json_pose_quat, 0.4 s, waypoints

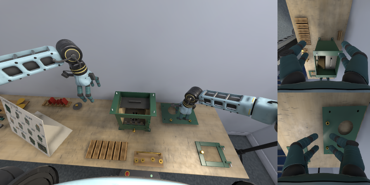R 467 -258 163, 0 0 -100, 100 -1 0, 27, tips 19 -21 131, 19 22 131, -19 22 131, -19 -22 131. L 453 269 386, 0 0 -100, 100 0 0, 88, tips 18 52 131, 19 -52 131, -19 -52 131, -19 52 131. Base. Camera 131 5 783, 64 4 -77, 6 -100 0
{"right": {"position": [0.467, -0.258, 0.163], "rotation": [0.001, 0.709, 0.705, 0.000], "gripper": 0.027, "thumb": [0.019, -0.021, 0.131], "index": [0.019, 0.022, 0.131], "middle": [-0.019, 0.022, 0.131], "ring": [-0.019, -0.022, 0.131]}, "left": {"position": [0.453, 0.269, 0.386], "rotation": [0.002, 0.708, 0.706, 0.000], "gripper": 0.088, "thumb": [0.018, 0.052, 0.131], "index": [0.019, -0.052, 0.131], "middle": [-0.019, -0.052, 0.131], "ring": [-0.019, 0.052, 0.131]}, "base": [0.000, 0.000, 0.000]}

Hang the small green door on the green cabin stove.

{"right": {"position": [0.468, -0.256, 0.162], "rotation": [0.001, 0.709, 0.705, -0.001], "index": [0.019, 0.021, 0.131], "middle": [-0.019, 0.021, 0.131]}, "left": {"position": [0.455, 0.272, 0.384], "rotation": [0.002, 0.708, 0.706, -0.001], "middle": [-0.019, -0.053, 0.132], "ring": [-0.019, 0.053, 0.132]}, "base": [-0.023, -0.020, 0.000]}
